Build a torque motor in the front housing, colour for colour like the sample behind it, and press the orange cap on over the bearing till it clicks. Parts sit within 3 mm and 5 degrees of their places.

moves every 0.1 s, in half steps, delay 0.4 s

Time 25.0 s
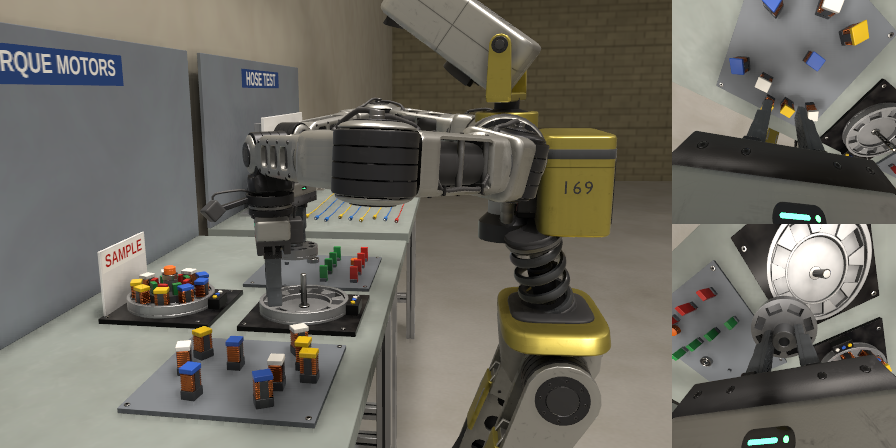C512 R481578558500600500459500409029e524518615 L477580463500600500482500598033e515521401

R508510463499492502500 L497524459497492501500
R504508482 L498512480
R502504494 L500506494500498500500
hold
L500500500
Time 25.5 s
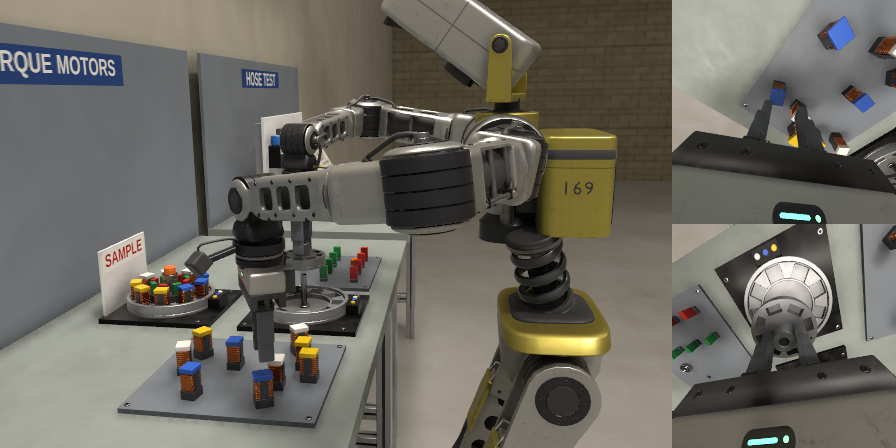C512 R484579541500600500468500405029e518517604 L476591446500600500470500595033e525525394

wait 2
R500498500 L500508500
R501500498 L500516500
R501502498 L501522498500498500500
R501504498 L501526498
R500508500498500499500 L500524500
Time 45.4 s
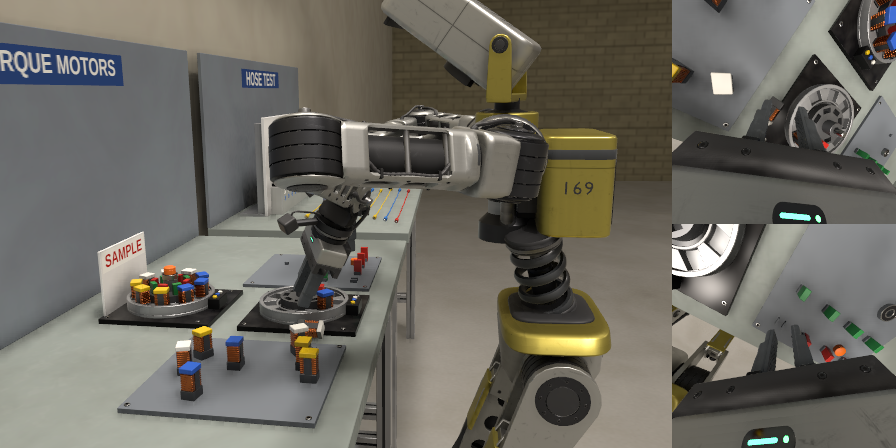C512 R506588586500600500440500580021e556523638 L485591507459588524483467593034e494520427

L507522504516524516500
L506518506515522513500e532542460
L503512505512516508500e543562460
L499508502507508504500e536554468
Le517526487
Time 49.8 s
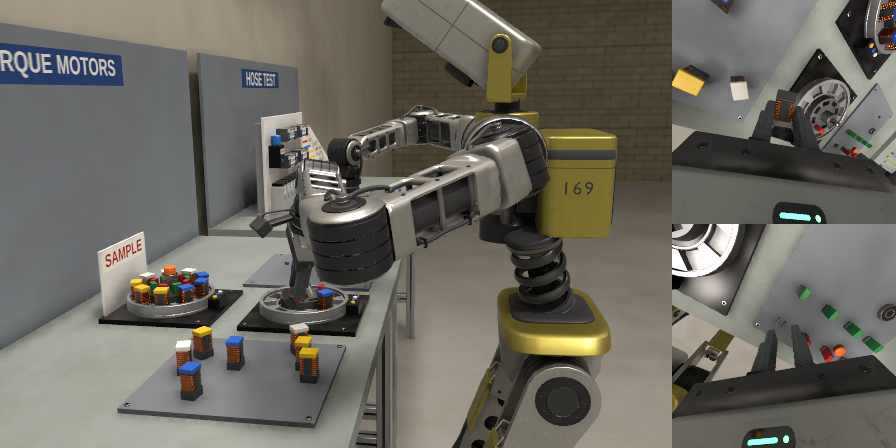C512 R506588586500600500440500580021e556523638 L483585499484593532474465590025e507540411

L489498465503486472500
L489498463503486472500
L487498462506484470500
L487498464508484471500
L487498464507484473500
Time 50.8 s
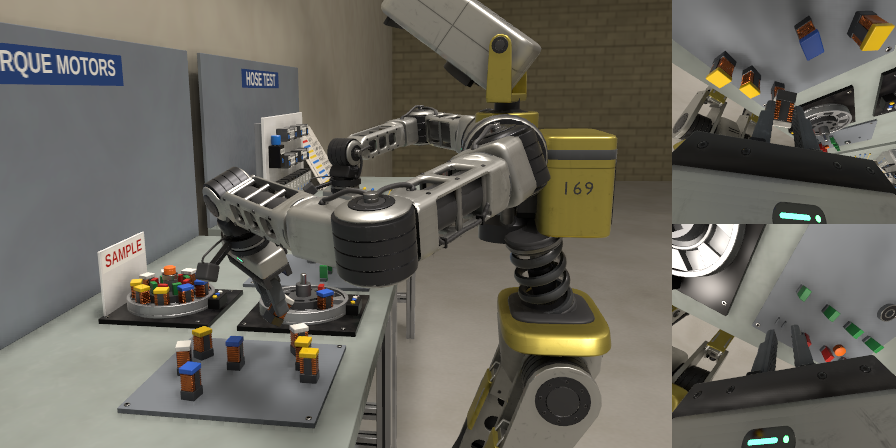C512 R506588586500600500440500580021e556523638 L477585479526588540436484575025e513540404

L501536498515486475500e498516506
L501534503516484476500
L501528504516484476500
L501522504515488480500
L501516504513492487500
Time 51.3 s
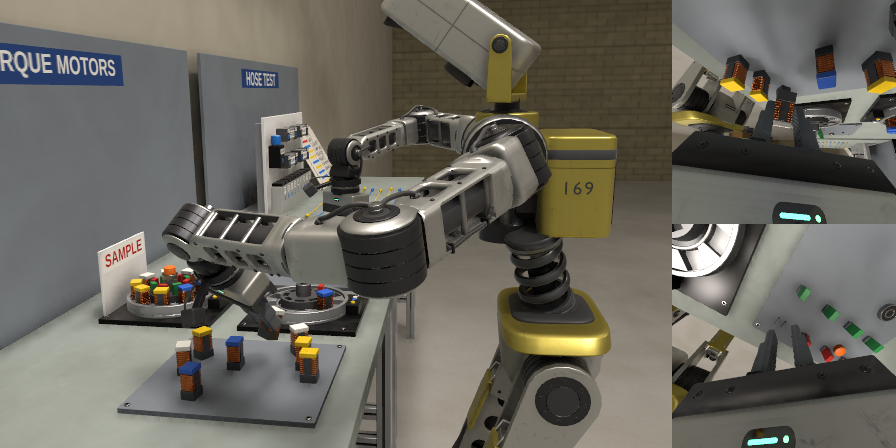C512 R506588586500600500440500580021e556523638 L475590473540574555424494564025e514544405

L501508503506494494500
L502504501
hold
L500500500
hold
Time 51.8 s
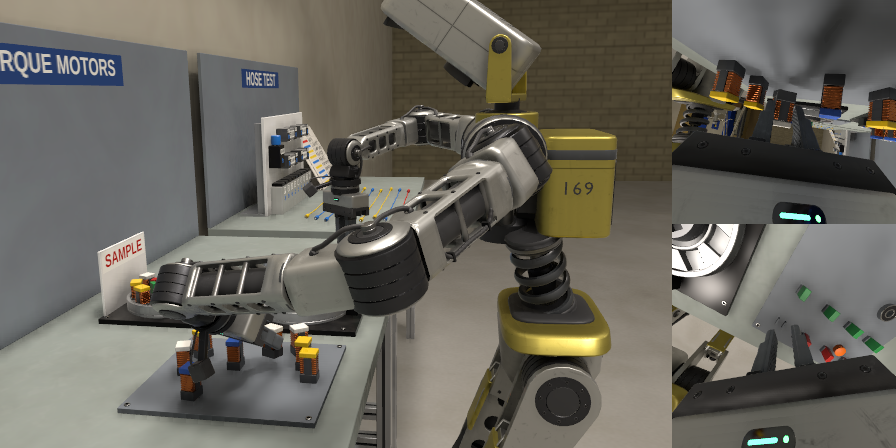C512 R506588586500600500440500580021e556523638 L475596474544558568416499555025e514548406

hold
R504500514500508500500 L500508500503500499500
R509502530500518500500 L500518500
R513504549500526500500 L502518501503500499500
R516506560500530500500 L500512500501500498500
R519506570500532500500 L500508500
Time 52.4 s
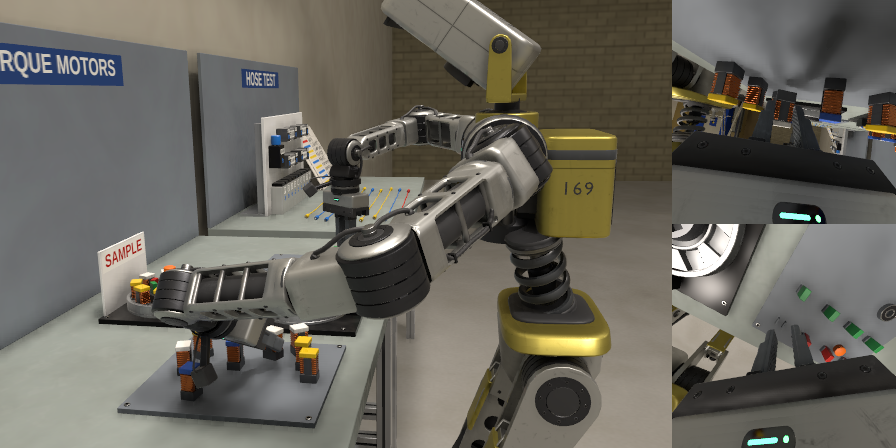C512 R506588587500600500441500580021e556523638 L475597474544558569416500554025e514548406

R519506574500534500500 L500506500
R519506574500534500500 L500504500
R519506574501532498500 L500506500500500500514
R521506577503532499500 L500506500500500500510
R519508576502534501500
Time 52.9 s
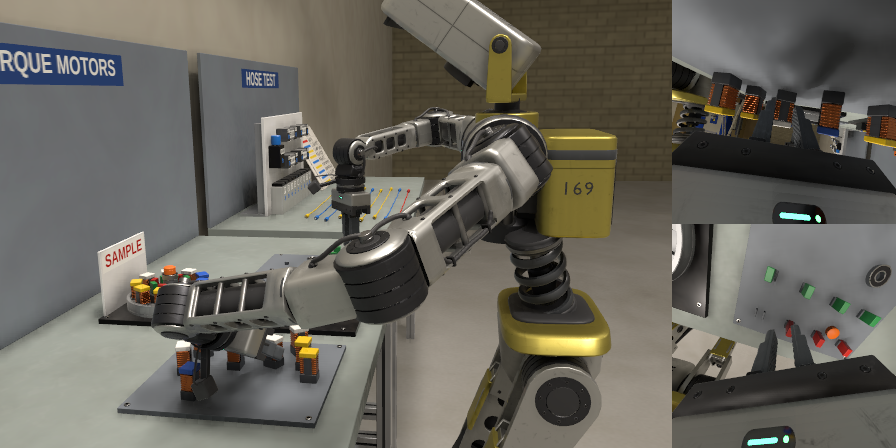C512 R510590602500600499463500593021e571525642 L475601474545556569416500554025e514550407

R517510569500534500500
R516514560500532500500
R512514546501526498500
R510514533501520498500
R505510516502512501500
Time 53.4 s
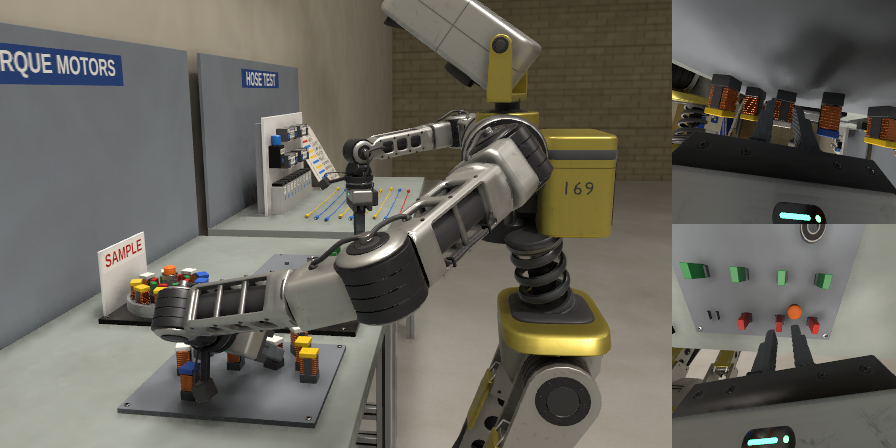C512 R515591622499600500494500600021e585527643 L475601474545556570416500554025e514550407

hold
R500502500500500500500
hold
hold
hold
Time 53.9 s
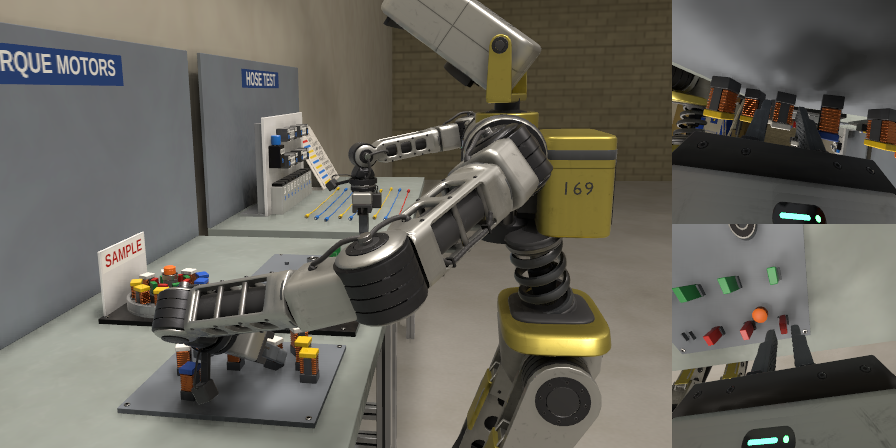C512 R518595631500600500513500599021e588528643 L475602475545556570416500554035e514551407

R500506500500502500500 L498492499
R501514498500506500500 L499486497
R501522498500506500500 L499476497
R501524498500504500500 L497470497
R500522500 L497466497
R499520502 L499468497500502500500
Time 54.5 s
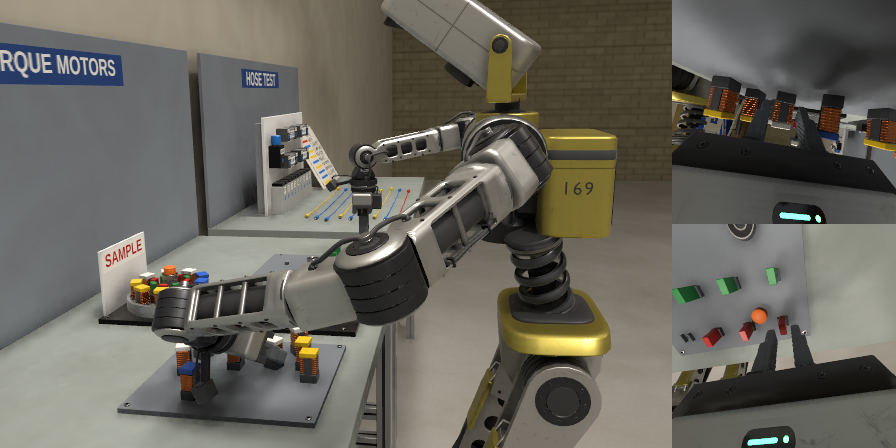C512 R518596631500600500514500599021e588528643 L475600474545556570416500554035e514550407

R500514500 L501478498497508503500
R498508499500500500479 L503490497492516506500
L503496497487524508500
L502496494485530512500
L502496494485532514500
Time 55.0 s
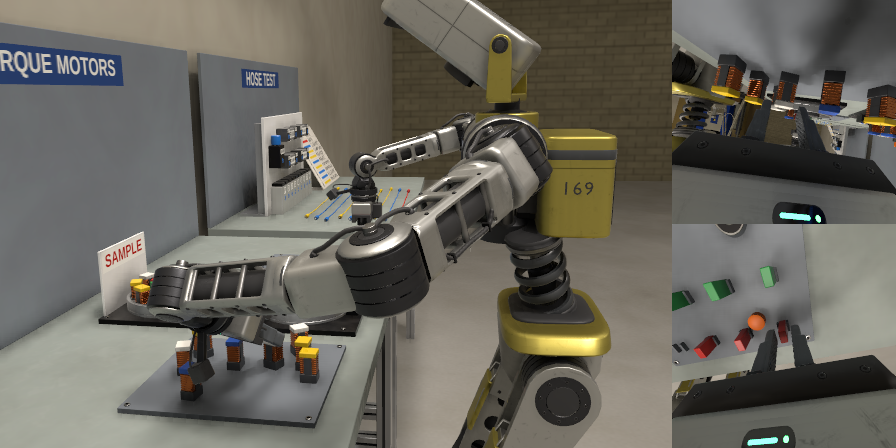C512 R518602631500600500517500599021e587528643 L475593473545557569417500555035e513547406

L504496495487532515497
L503496497489532515500
L501496496489532515500
L501496496489532515500
L501496496490532518500
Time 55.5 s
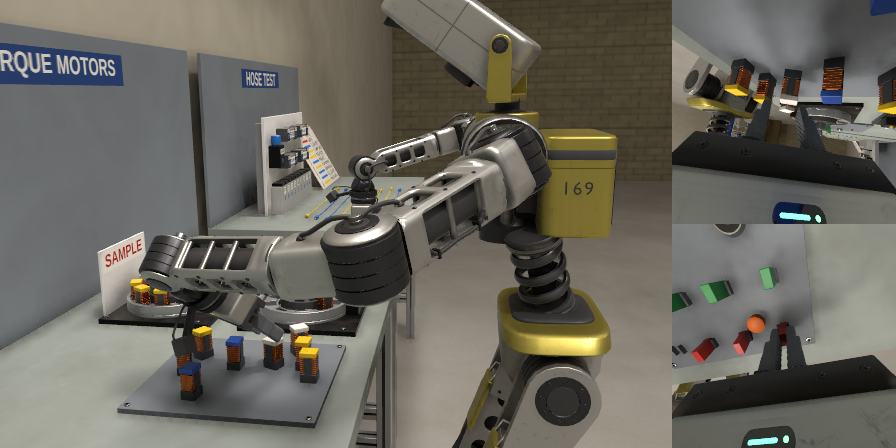C512 R518602631500600500517500599009e586528643 L475591472553569549432500574035e508545411

L503498499490532518500
L502498501492532518500e489484509
L502500501494532519500
L500500500494530519500
L501500503496530518500
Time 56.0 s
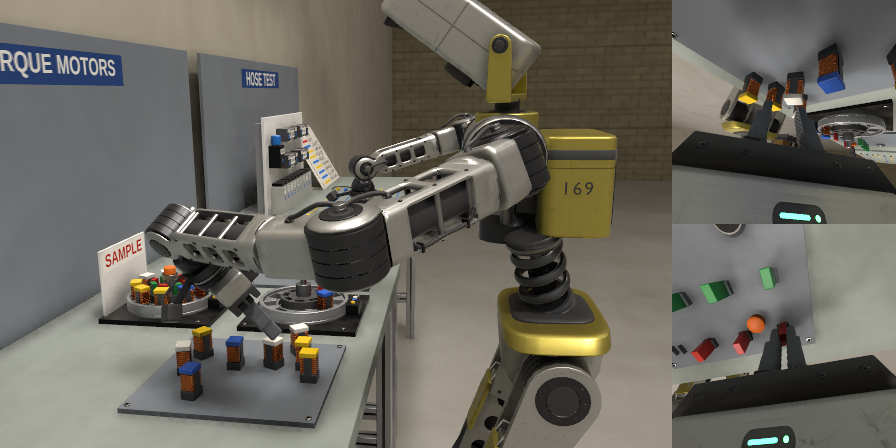C512 R518602631500600500517500599009e586528643 L476590471553581525457500590032e504543414

L501500503498532518500
L499502502497532520500
L499502504497532520500
L501502504500532519500
L500502506502532518500
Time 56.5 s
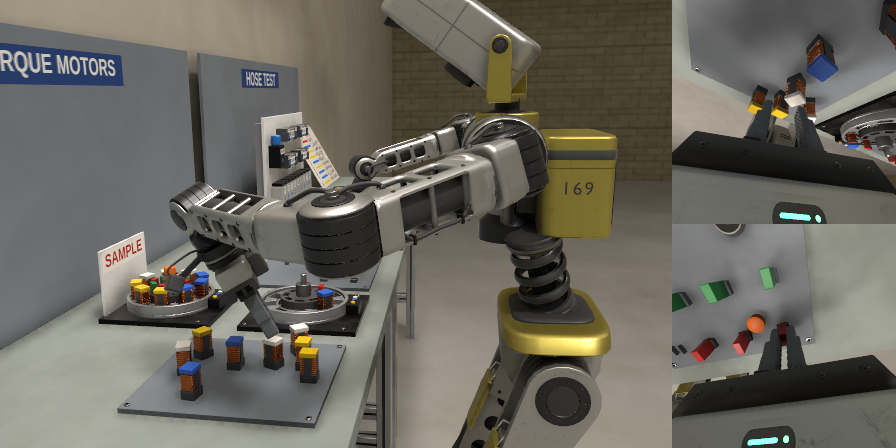C512 R518602631500600500517500599009e586528643 L476590472543590507485500599032e502540416

L498502506504530518500
L498502506504530520500
L500502506504532518500
L500502506506532519500
L500502506507530517500
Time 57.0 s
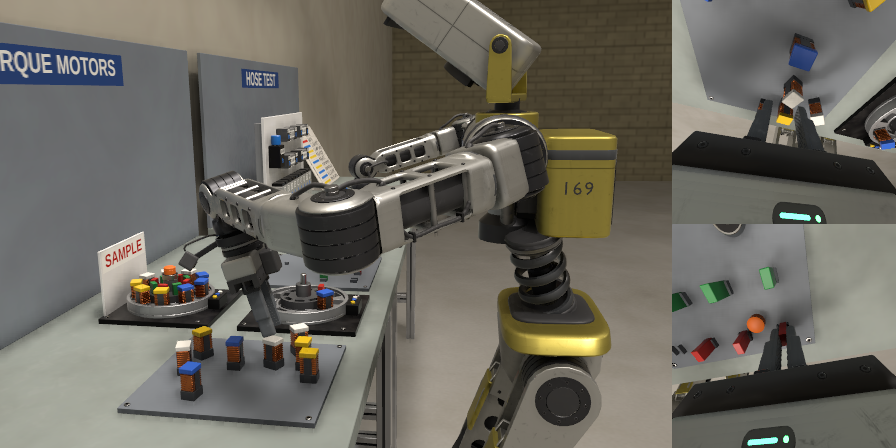C512 R518602631500600500517500599009e586528643 L476591473526597496516500599032e503539415

L499502508507530517500
L498500506508526515500
L499500504507520511500
L499502502504512506500
L499504502
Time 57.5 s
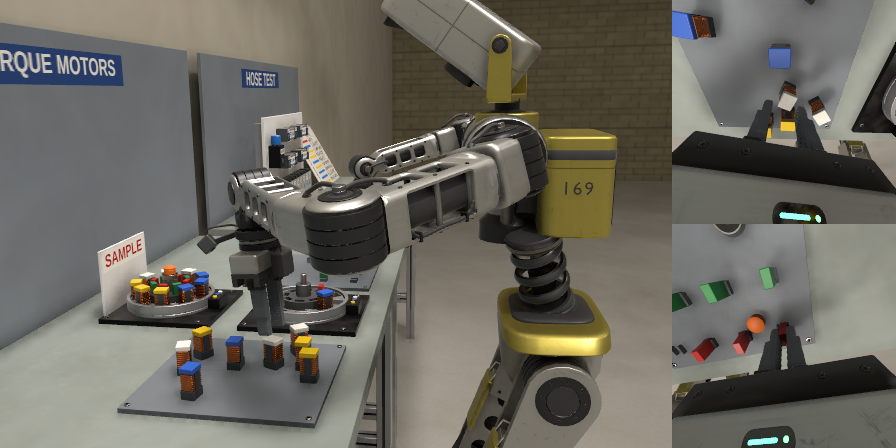C512 R518602631500600500517500599009e586528643 L476591474507600496543500590032e505539412

hold
hold
hold
R500480500 L502508501
R501458498 L502516501
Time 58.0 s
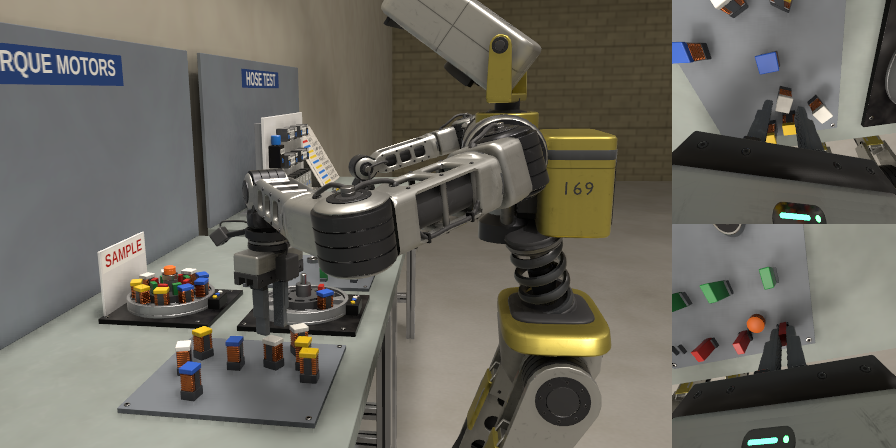C512 R518602631500600500517500599009e586528643 L476592475500600500555500584032e507539410

R496436488 L503522499500502500500
R491428472 L501524498
R478444440 L500524500
R469468411e442484502 L500520500e500502500
R462482399 L500516500
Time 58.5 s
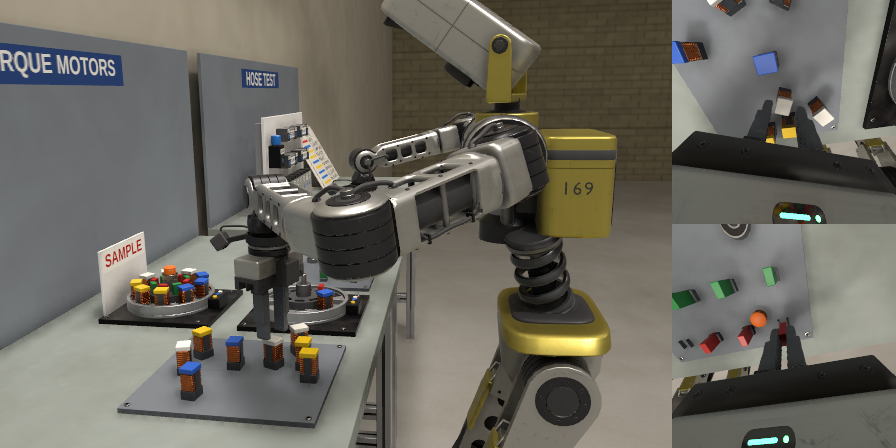C512 R518594630500600500517500599009e588528643 L476595475500600500555500583032e507540410

R463486397 L500508500500500500468
R463488395 L500504500
R463486395
R463486397
R463486397e408480465
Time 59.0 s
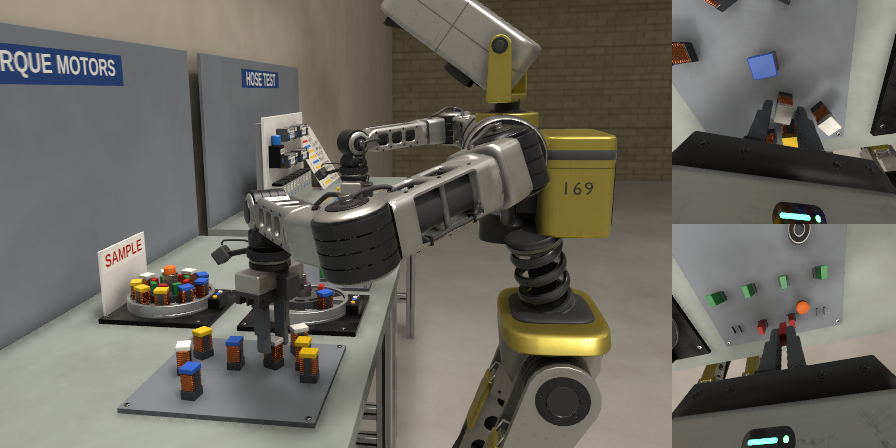C512 R510585608500600500517499599009e572524642 L476599475500600500555500583024e507541410

R463486397
R463486397
R465486396
R463486397499500502500
R463486397
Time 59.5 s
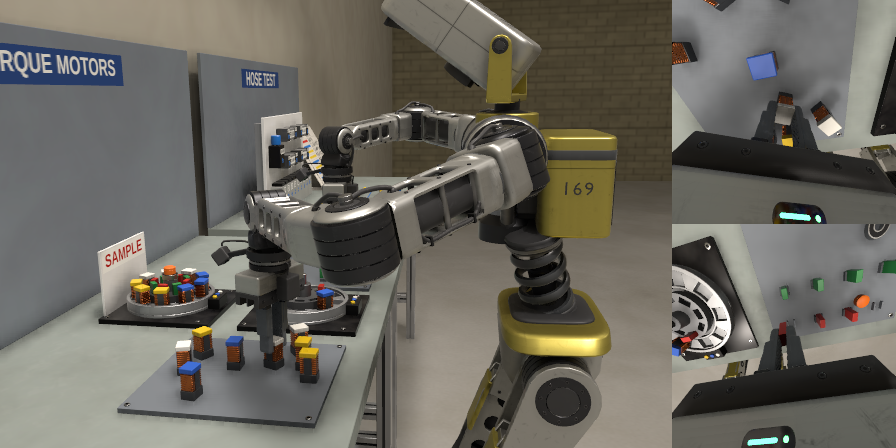C512 R500581580500600500517500599009e547520634 L476599475500600500555500583022e507541410

R463486397
R463486397e434488413
R464490399e443490411
R471512416e456500422
R479536438
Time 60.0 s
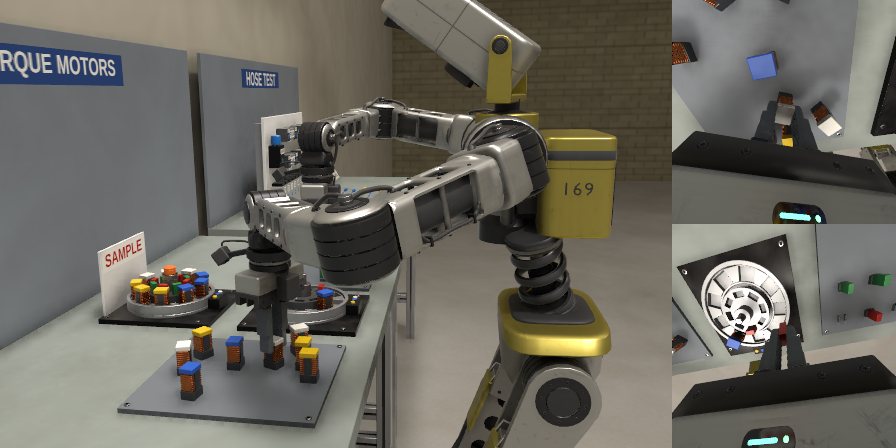C512 R490577552500600500517500599009e524517614 L476599475500600500555500583022e507541410

R486546466
R494544485
R499528497
R500512500
hold
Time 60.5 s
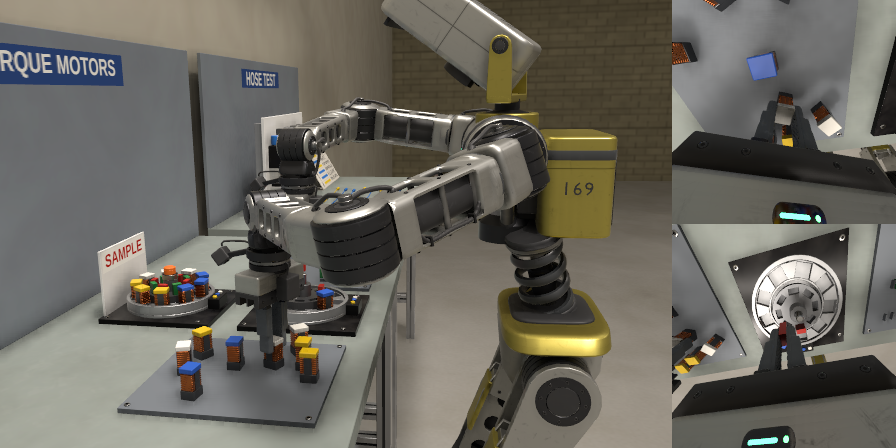C512 R483582532500600500517500599009e514519597 L476599475500600500555500583022e507541410

hold
hold
R500508500
R500516500
R500524500
R500526500
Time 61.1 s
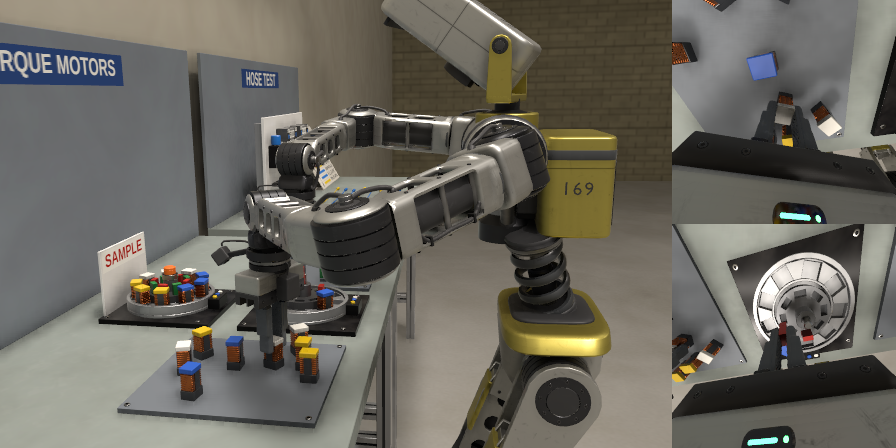C512 R483586531500600500517500599009e513521596 L476599475500600500555500583022e507541410

R500526500
R498524499
R500520500
R500516500
R500514500
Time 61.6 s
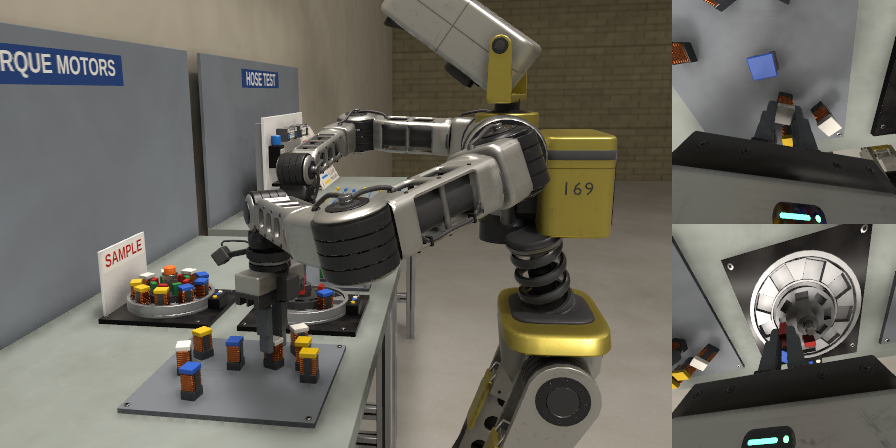C512 R483592531500600500517500599009e513524596 L476599475500600500555500583022e507541410

R500514500
R500512500
R500508500
hold
hold
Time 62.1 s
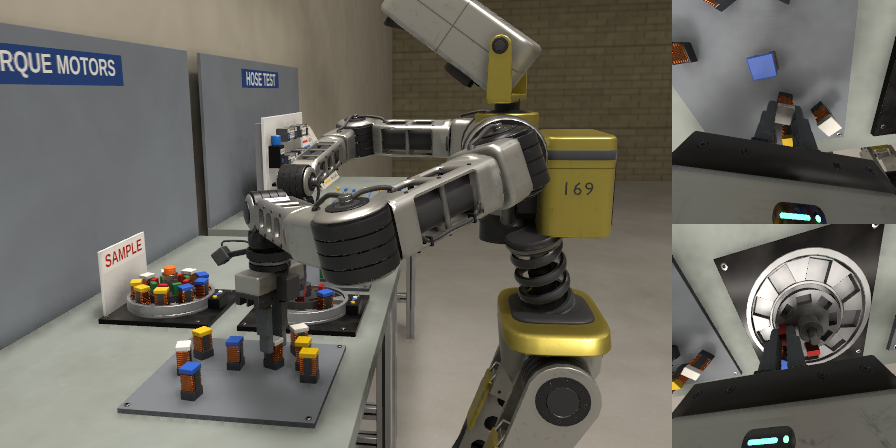C512 R483597531500600500517500599009e513527595 L476599475500600500555500583022e507541410

R500502500500500500514 L500488500
R500502500500500500506 L500474500
L499456502
L501446504500498500500
R500492500 L503444516500496500500
R500480500 L504450531500494500500
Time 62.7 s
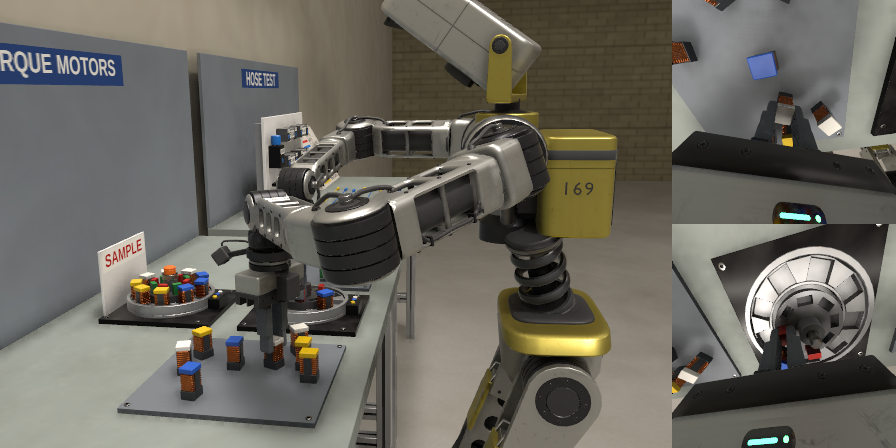C512 R483598531500600500517500599022e513527595 L476598475500600500555500583022e507540410

R500460500 L507466549500494500500
R500440500500500500506 L511482561500496500500
R499420502 L512490565500496500500
R503412509 L512492565500494500500
R517440537 L512492565
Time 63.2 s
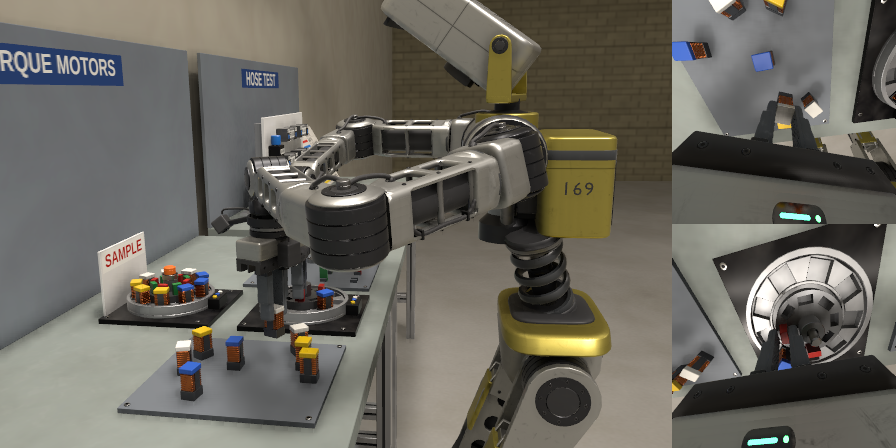C512 R483595531500600500517500599015e513525596 L477585480500600500553500585022e502537414

R530478569 L511492567502496501500
R537506586 L511492567502494501500
R538518589 L512490565
R540524589 L510490565500496500500
R539524591 L512492565500496500500
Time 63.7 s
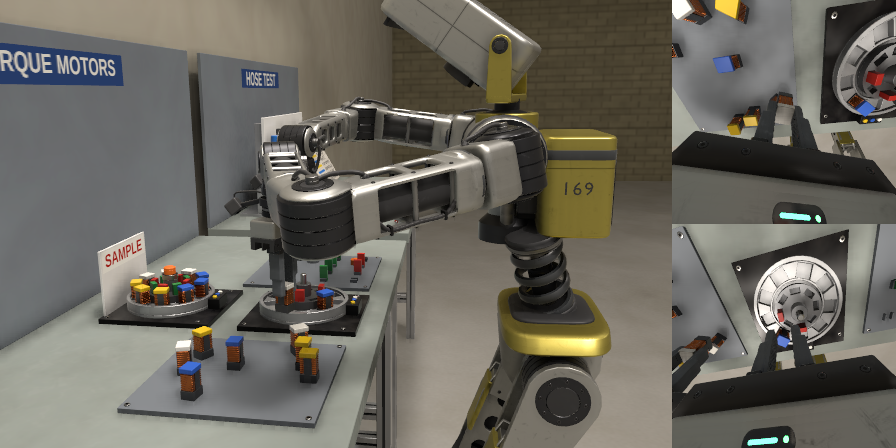C512 R485577537500600500517500599021e518517604 L480582497500600500549500587022e494538429

R539524591e569508570 L512492565500494500500
R540524589501502498500e572510562 L512492565
R540524589e578510558 L512490565500496500500
R539526591 L512492565500494500500
R539524591 L512492565502494501500
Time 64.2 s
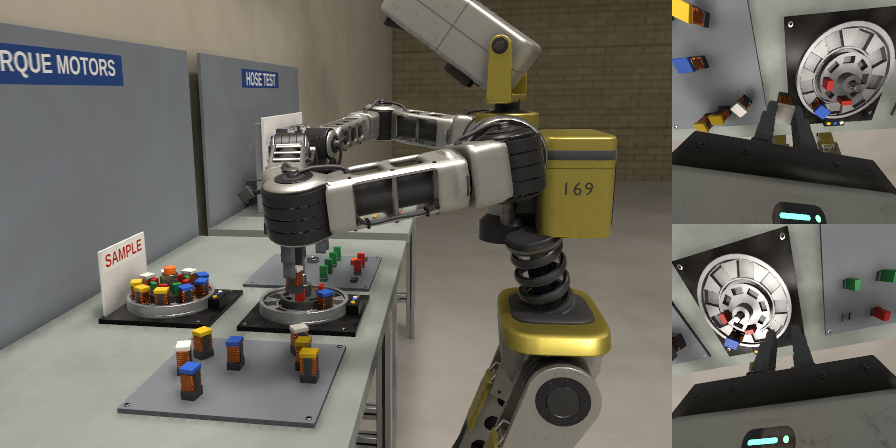C512 R495582561500600500517500599021e534520625 L483580515500600500545500589022e488537446

R538524589 L510490565502496501500
R536524582 L510490565500496500500
R533524572 L512492565500496500500
R525522557 L512494565501496503500
R516518539 L511498563501494503500
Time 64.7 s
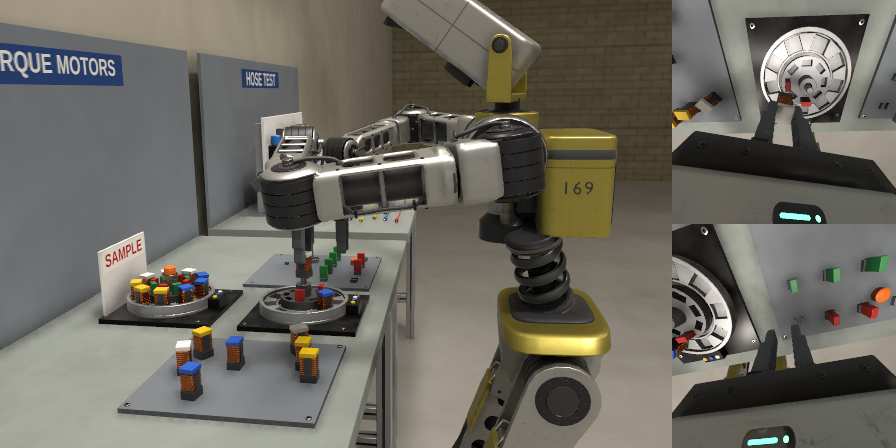C512 R506589585500600500518500598021e557524639 L486578533500600500541500591022e487535463

R508510522 L509510556500494500500
R502506507 L508524545500496500500
L507528530
L502524518502498501500
L501514509
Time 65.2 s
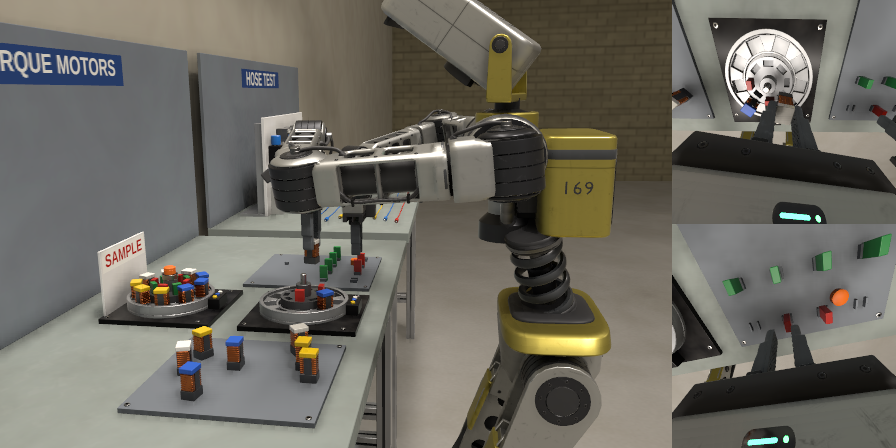C512 R513594601500600500518500598021e571526642 L489577550500600500536500593022e490533480

L499506502500498500500
hold
hold
hold
R500506500 L501510498
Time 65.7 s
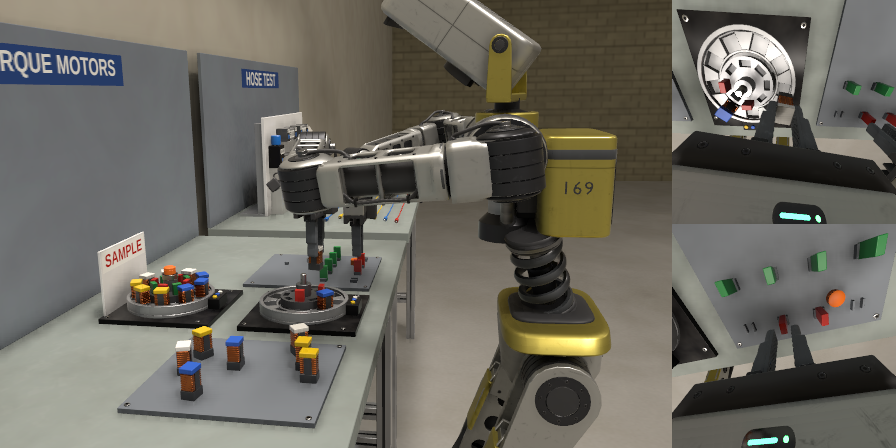C512 R513595601500600500518500598021e570526642 L490583556500600500534500594022e491536484

R500516500500498500500 L501522498
R500522500 L501534498
R500524500 L500538500
R500524500 L500536500
R500520500 L500530500
R500512500 L500524500
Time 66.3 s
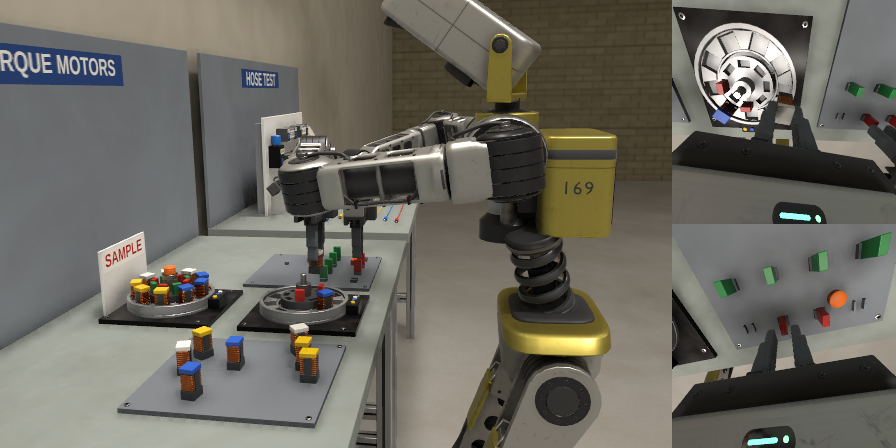C512 R513597601500600500517500599021e570527642 L490586556500600500534500594022e491538484

R500508500500500500479 L500518500
L502514501
L500514500
L500508500
L500504500
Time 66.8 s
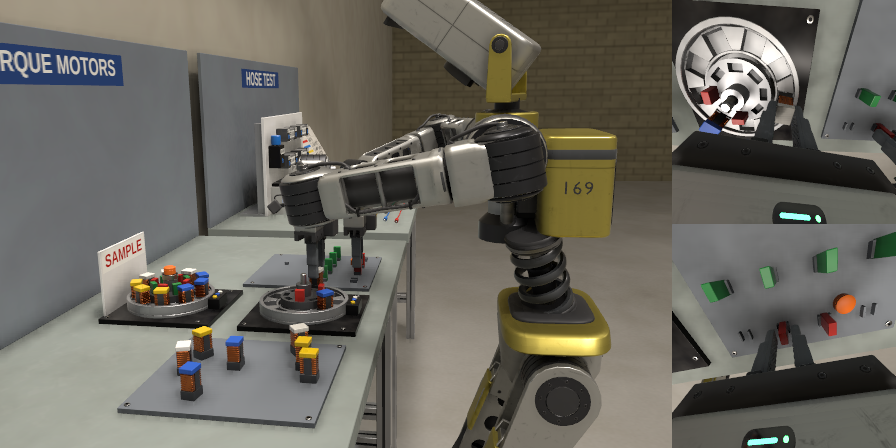C512 R513602601500600500517500599021e569528642 L490595556500600500534500594022e492542484

hold
hold
R500488500 L500502500500500500515
R500472500 L500502500500500500505
R501456498
R499446496
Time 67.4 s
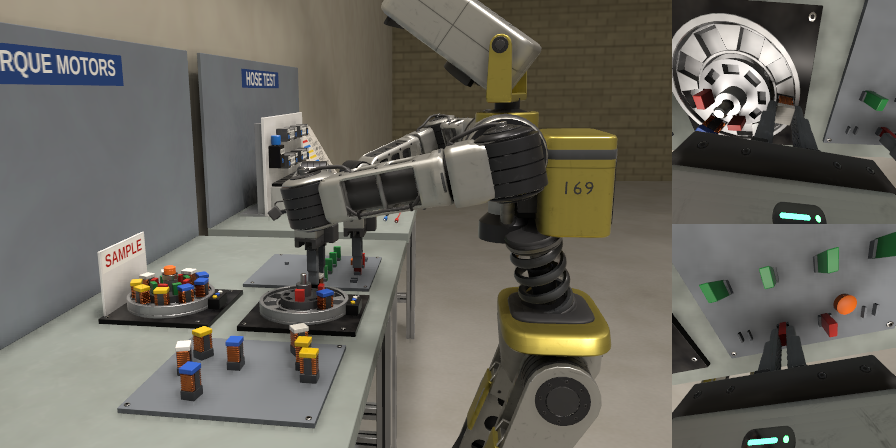C512 R513602601500600500517500599009e569528642 L490597556500600500534500594022e492542484

R491446482e489478496 L500492500
R482456466 L500480500
R474470451 L500458500
R471484442 L500442494500498500506
R468492439 L496442467500490500500
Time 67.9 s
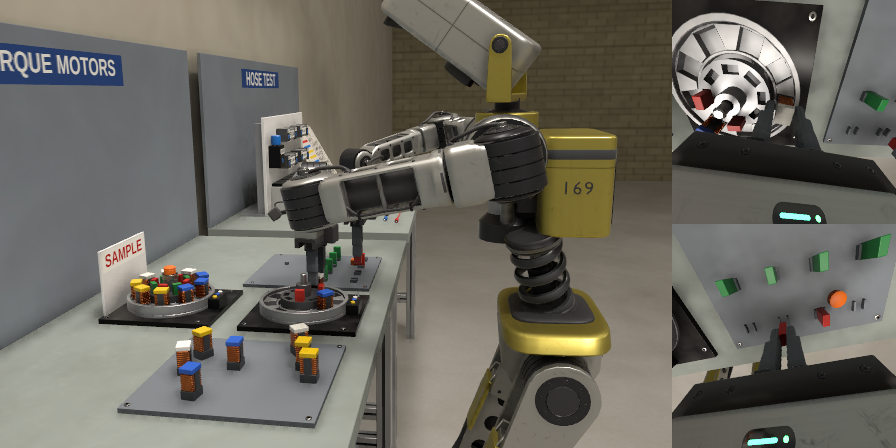C512 R513592600500600500517500599009e569525642 L490598556500600500534500594027e492542484

R466494438 L494456435501482498500
R468494437 L494480411501474498500
R468494437 L494500399498470499500e488516403
R468492439499500502500 L493510394498466499500
R468492439 L492512392498466499500
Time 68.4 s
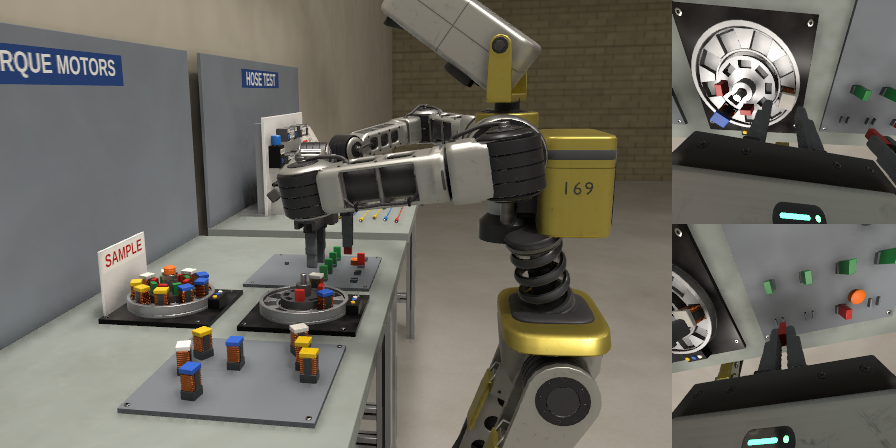C512 R505586586501600500517499599009e553522637 L490585551500600500529500596033e489537477

R470494439e444490458 L492512392501466498500
R468494439 L493510394501466498500
R468492439 L493510394498466499500
R470494439 L493512396498464499500
R472502444 L493514403498464499500
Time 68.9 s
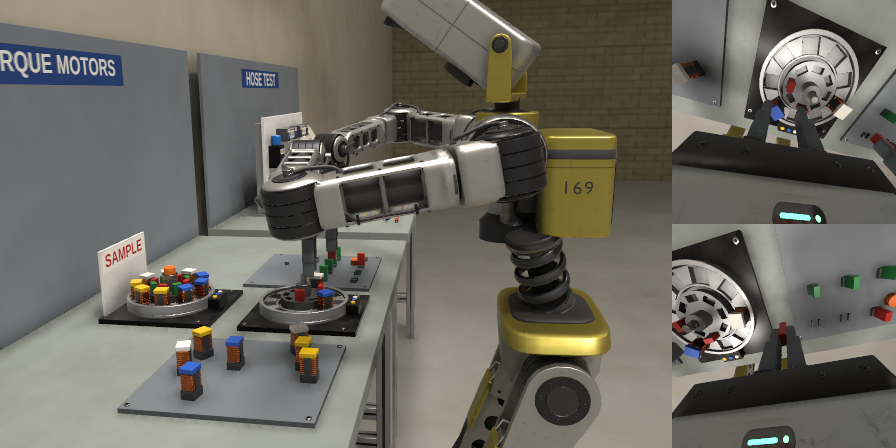C512 R497585570500600500517500599009e536520627 L488586524500600500501500600033e489540449

R475508449 L493516413498468499500
R479512461 L494516435500472500500
R485510474 L496516454500478500500
R492508487 L499512477500488500500
R497506497 L501508492
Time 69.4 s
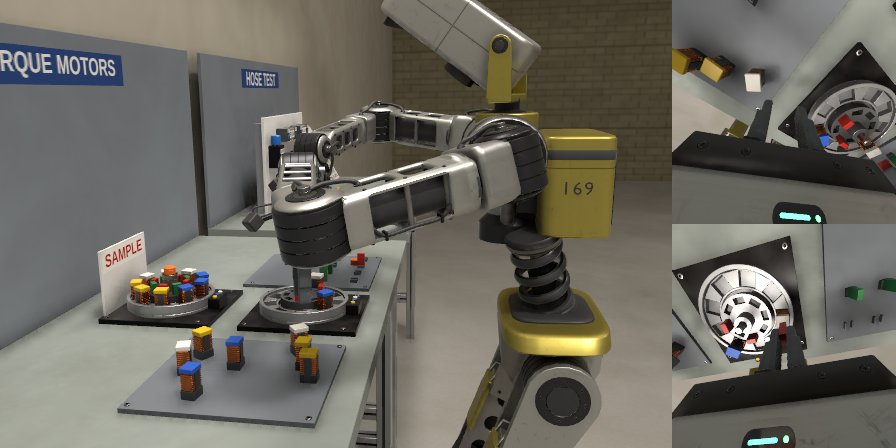C512 R488584554500600500517500599009e524520614 L486589496500600500468500595033e497541423

hold
hold
hold
R500506500 L499508502
R502514501 L501516503
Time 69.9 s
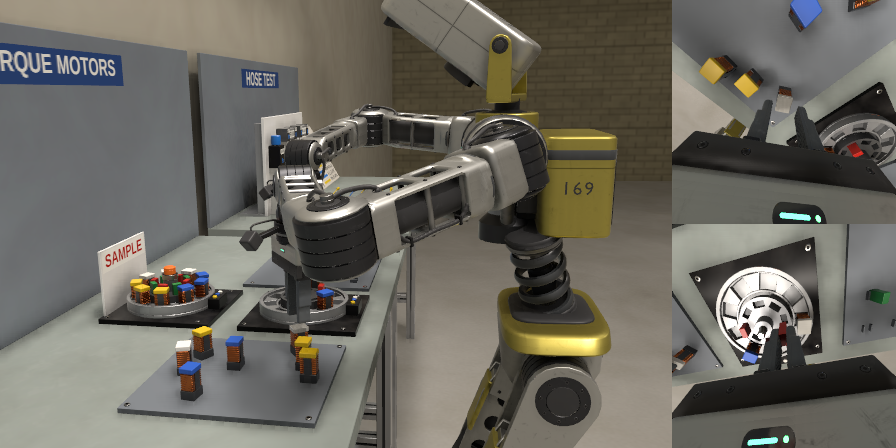C512 R486586549500600500517500599009e521521611 L485592488500600500456499590033e501542417

R502524501 L502522501
R500528500 L500524500
R500526500 L500524500
R500522500 L500520500
R500518500 L500514500
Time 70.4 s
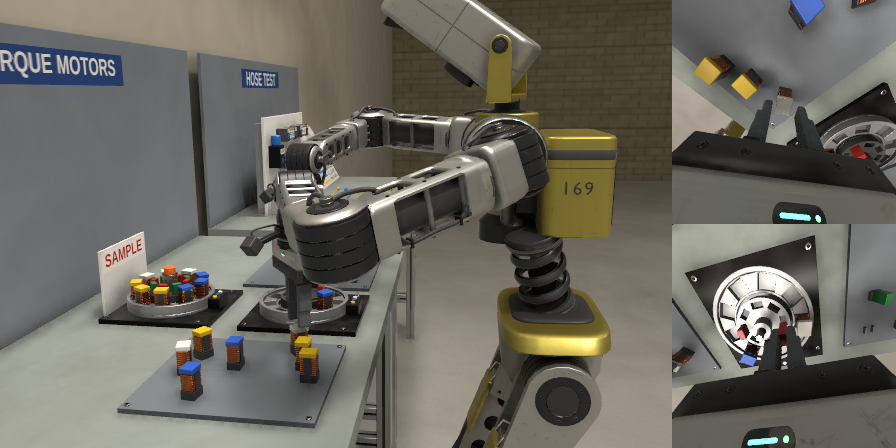C512 R486589549500600500517500599009e521523611 L485595488500600500456500590033e502543418

R500518500 L500508500500500500467
R500516500
R500514500
R500510500
R500508500
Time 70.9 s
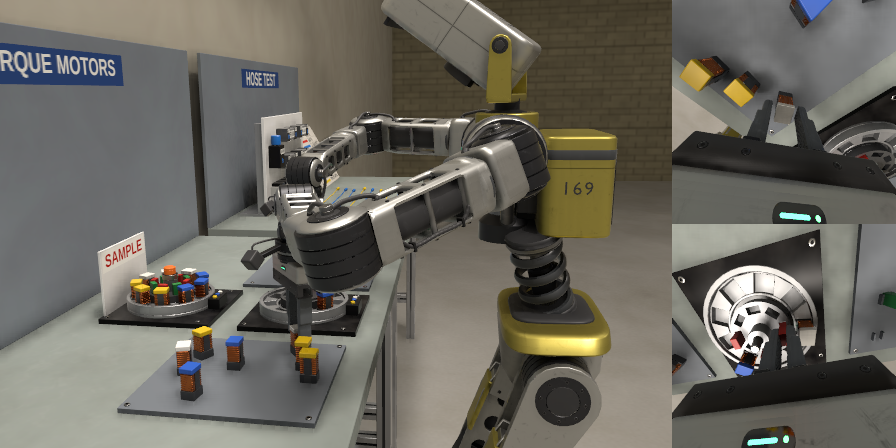C512 R486595549500600500517500599009e521526610 L485599488500600500456500590022e502545418

hold
hold
R500502500500500500514 L500486500
R500502500500500500506 L500468500
L499448502500502500500
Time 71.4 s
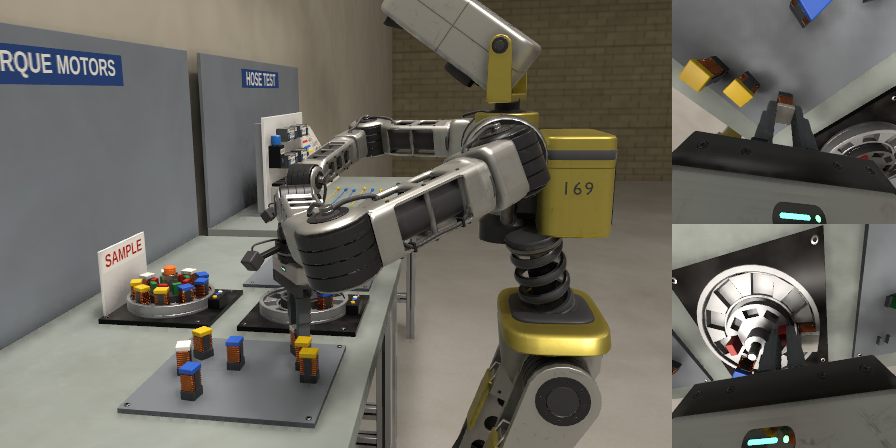C512 R486598549500600500517500599009e520527610 L485599488500600500456500590022e502545418

R500498500 L499438508
R500490500 L496442530498502499500
R500478500 L494456555498502499500
R501458503e503470503 L492472573500502500500
R503442511500500500506 L492482580500504500500
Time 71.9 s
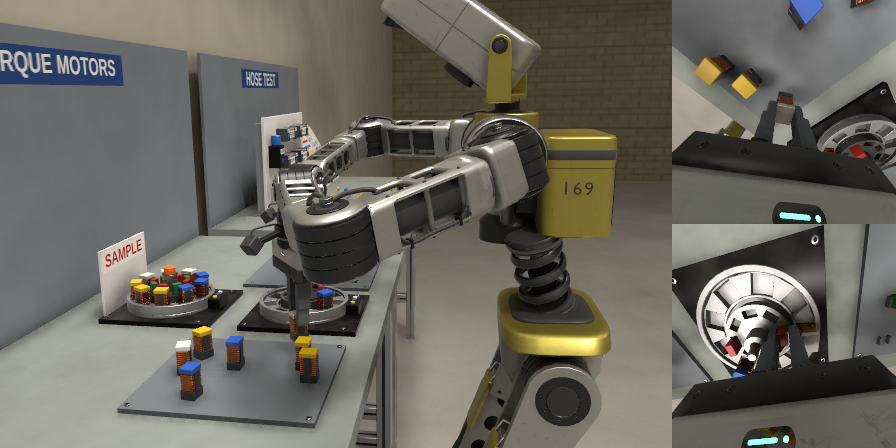C512 R486598549500600500517500599015e520527610 L485590489500600501457499590022e501541418

R507452542 L492488580
R513472576 L492488580502502501500
R518492599 L492488582502502501500
R519504606 L492486580499504502500
R519512606 L492486580
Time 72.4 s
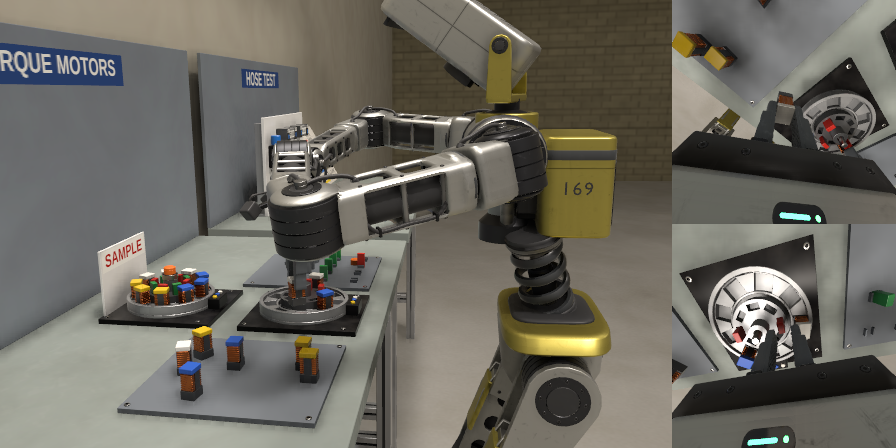C512 R486587553500600500517500599021e523521614 L483582507501600499459501591022e491539437

R519512606 L492488580502502501500
R518512605 L492488580502504501500
R518512605 L492488580
R519512608e573500535 L492488582500502500500
R519512606 L492490580502502501500
